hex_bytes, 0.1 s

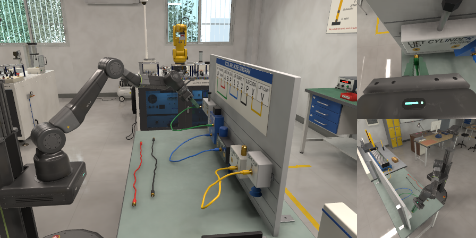R 111 387 1469, 66 75 7, 10 0 -99, 12. Base. Camera 570, 0 31 95, 100 0 0

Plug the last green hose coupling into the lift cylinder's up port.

81B801816800800800FFA800800800
